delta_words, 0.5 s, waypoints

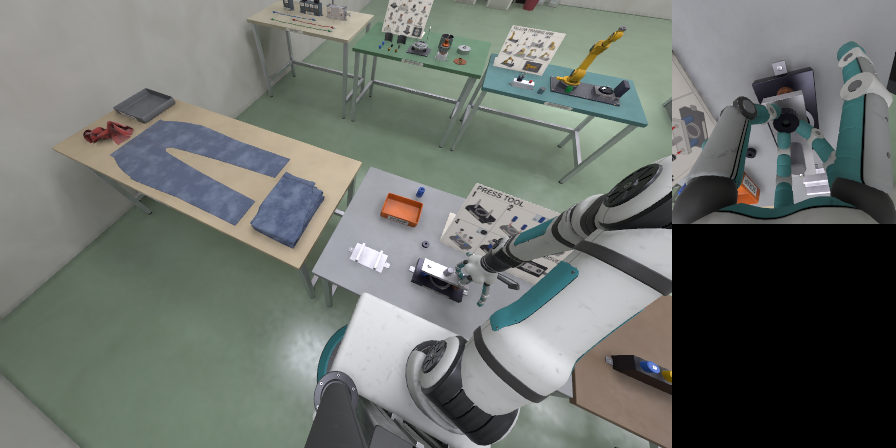R 489 828 255, 1 100 0, -100 0 6, 24, tips 0 -19 146, 89 -29 145, 13 18 147, -11 15 145, -99 -32 141. Base. Camera 1790, 0 86 51, 100 0 0

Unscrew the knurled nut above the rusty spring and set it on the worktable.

R left 2 up 2 near 4 ccw 40 open 1t500499500i501500500m500500500r500500500l499500500 B500500500
